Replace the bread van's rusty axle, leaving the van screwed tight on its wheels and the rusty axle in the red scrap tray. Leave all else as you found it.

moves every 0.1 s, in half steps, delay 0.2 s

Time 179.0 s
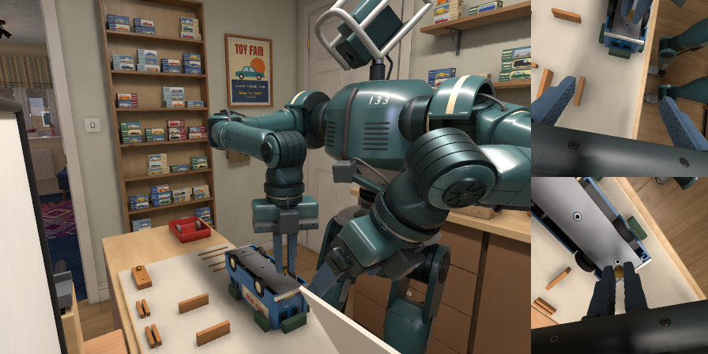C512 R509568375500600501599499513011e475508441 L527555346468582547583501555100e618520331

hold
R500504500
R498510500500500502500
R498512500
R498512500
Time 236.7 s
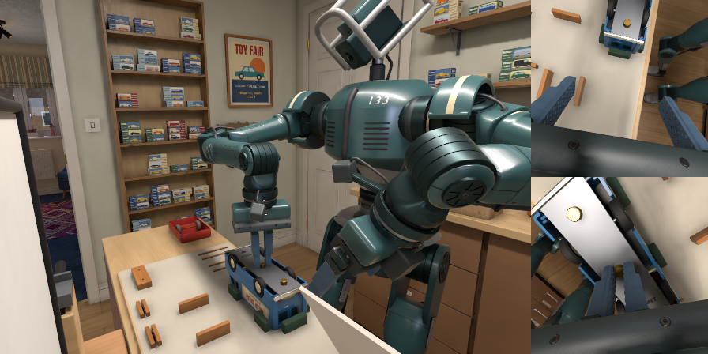C512 R499574390501600501401501490012e465519457 L527555346468582547583501555100e618520331

R498500498500612502500
R498500498500612502500
R498500498500612500500
R498500500500612500500
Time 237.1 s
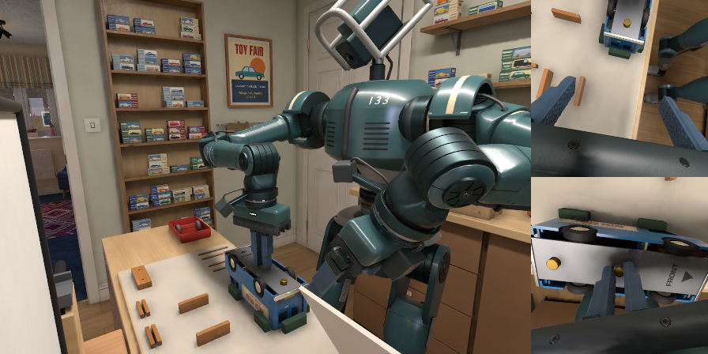C512 R499574390501600500426500567012e465522458 L527555346468582547583501555100e618520331

R496500499500612502500
R496500499500612502500
R496500499502612500500
R496500499502604500500
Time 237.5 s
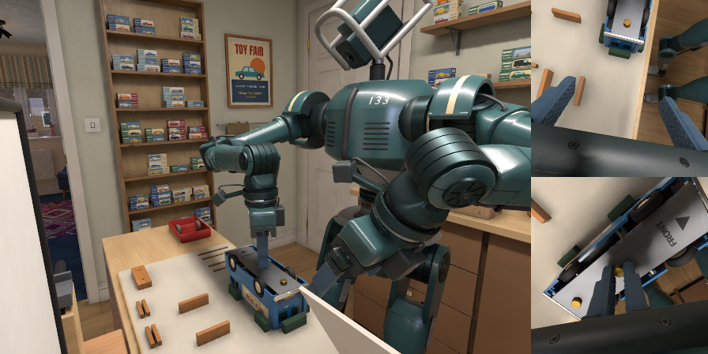C512 R499574390501600500500500600012e466525458 L527555346468582547583501555100e618520331

R498500502500566502500
R498500502500524502500
hold
hold
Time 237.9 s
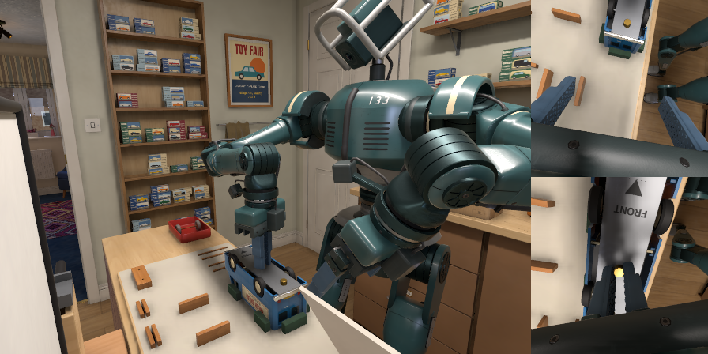C512 R499574390501600499557500582012e467528458 L527555346468582547583501555100e618520331

R498500502500494500510
R498500502500480500509
R498500502502444500500
R500500500500408500500
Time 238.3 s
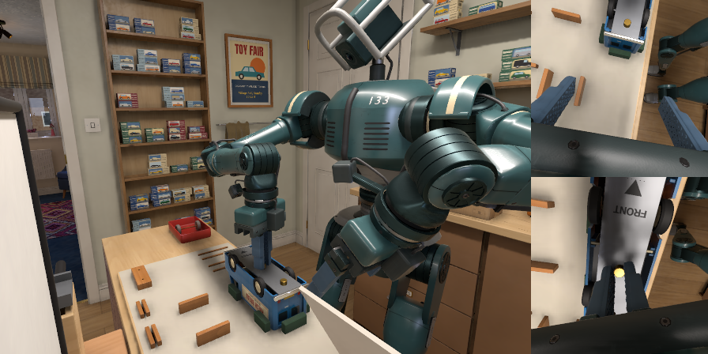C512 R499574390501600499555500584018e467529458 L527555346468582547583501555100e618520331

R500500498500392500500
R500500500500390500500
R502500500500388500500
R500500500500388500500
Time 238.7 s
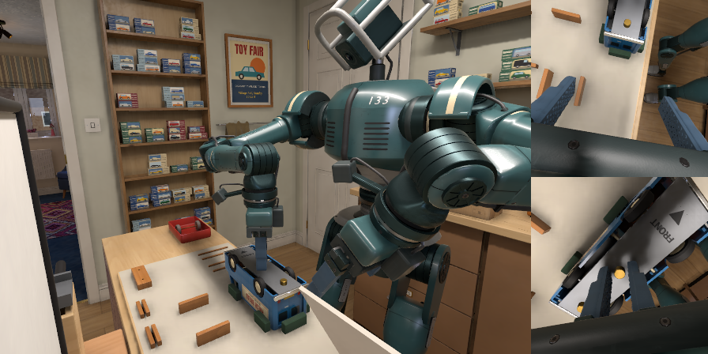C512 R498574390501600500491500600021e466526458 L527555346468582547583501555100e618520331

R500500500500388500500
R500500500498388500500
R500500500498388500500
R500500500500388500500
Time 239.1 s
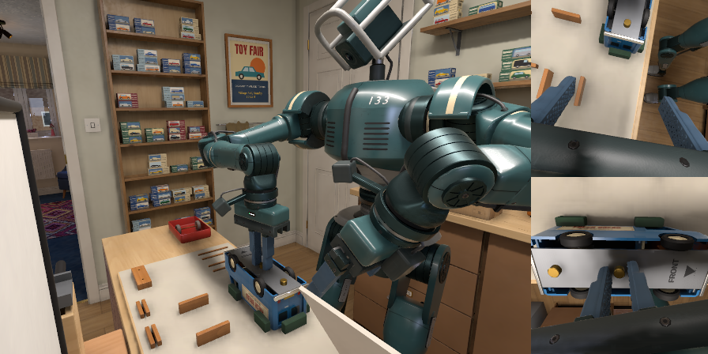C512 R499574390500600500420500560021e466522458 L527555346468582547583501555100e618520331

R500500500500388500500
R500500500500388500500
R500500500500390500500
R500498500500388500500
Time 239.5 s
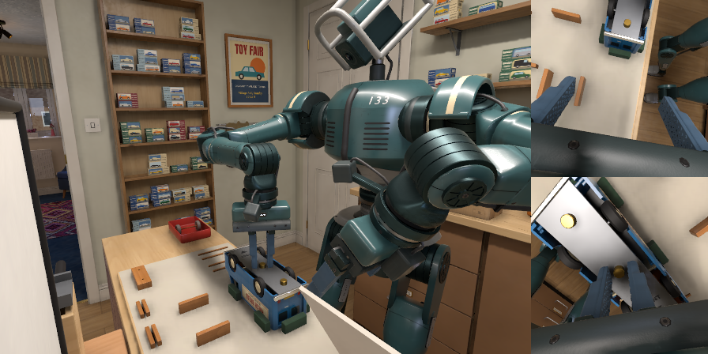C512 R499575390500600500402500480021e465519458 L527555346468582547583501555100e618520331

R500500500500388500500
R500500500500388500500
R500500500500388498500
R500500500500388498500
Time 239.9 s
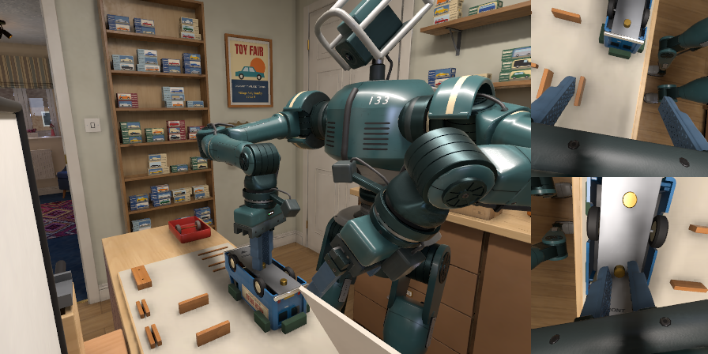C512 R499575390500600500449500414021e464516457 L527555346468582547583501555100e618520331

R500500500500390500500
R500500500500390500500
R500500498500388500500
R500500498500388500500
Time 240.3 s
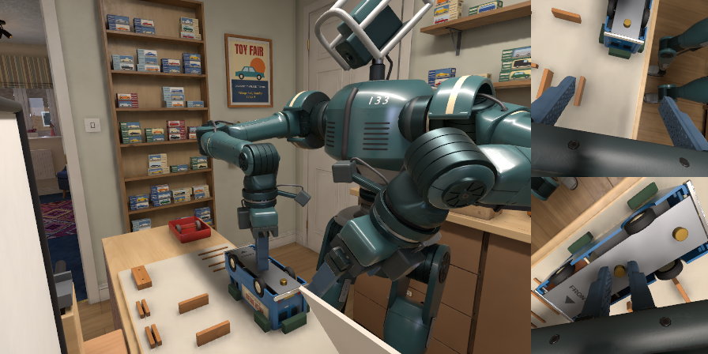C512 R499574390500600500530500405021e464514457 L527555346468582547583501555100e618520331

R500500500500388500500
R500500502498388500500
R500500500498390500500
R500500500500398500479
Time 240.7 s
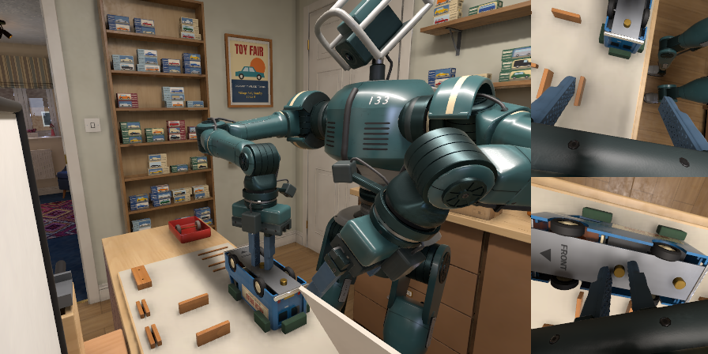C512 R499575390500600500591500459021e464513457 L527555346468582547583501555100e618520331

R500500500500440500500
R500500500500494500500
R500500500500550500500
R500500500502592500500
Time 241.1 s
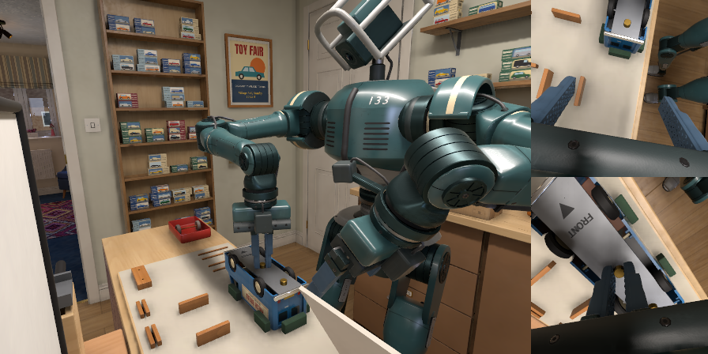C512 R499575390501600500599499514012e464511457 L527555346468582547583501555100e618520331

R500500500502610500500
R500500500500612500500
R500500500500612500500
R500500500500612500500
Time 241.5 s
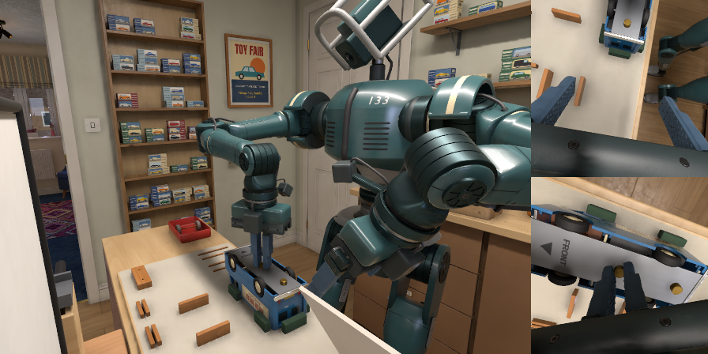C512 R499575390500600500591500459011e464513457 L527555346468582547583501555100e618520331

R500500500500612500500
R500500500500610500500
R500500500500612500500
R500500500500612500500
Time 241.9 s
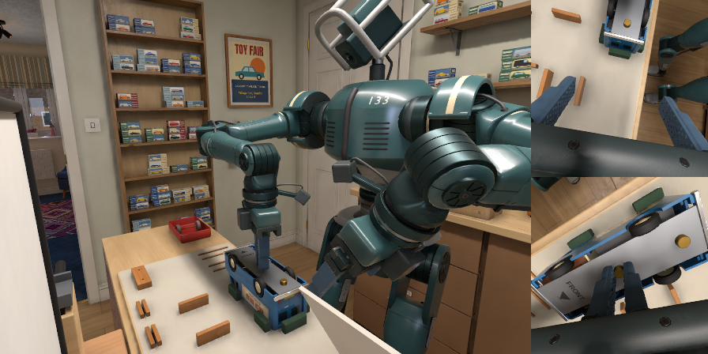C512 R499575390500600500520500402011e464514457 L527555346468582547583501555100e618520331

R500500500502612500500
R500500500502612500500
R500500500500612500500
R500500500500610500500
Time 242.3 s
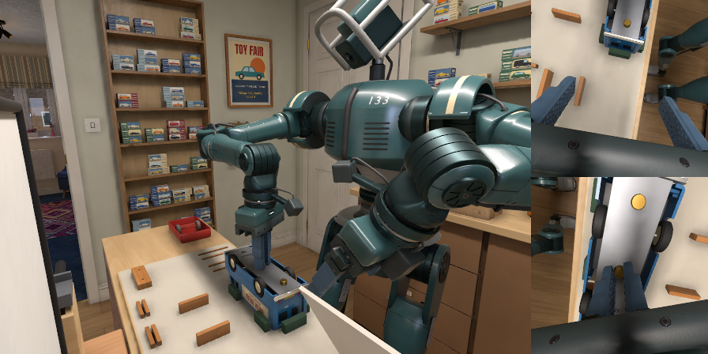C512 R499575390500600500449501414011e464516457 L527555346468582547583501555100e618520331

R500500500500610500500
R500500500500612500500
R500500500500612500500
R498500500500612500500
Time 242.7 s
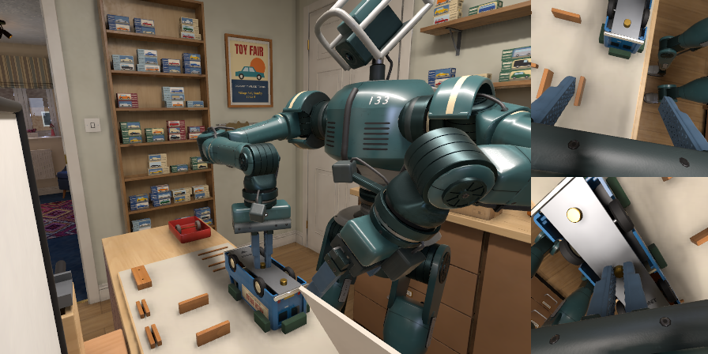C512 R499575390501600500401501490011e465519458 L527555346468582547583501555100e618520331

R498500500500612500500
R498500500502608500500
R498500500502582500500
R500500500500474500500
